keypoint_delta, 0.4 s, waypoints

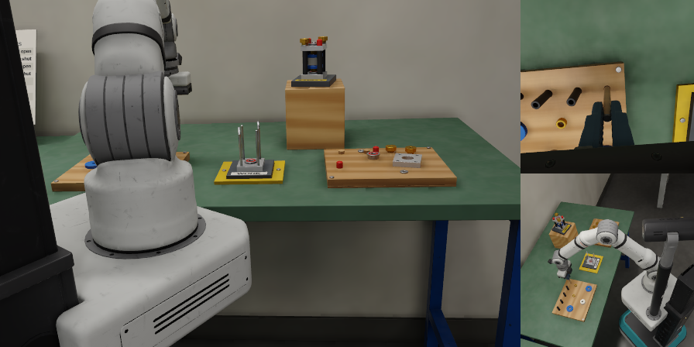R -230 280 1207, 0 100 1, 100 0 -8, 9. Base. Camera 383, -1 33 95, 100 4 0

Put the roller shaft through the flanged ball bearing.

R518386491508499499491499501 B500500500
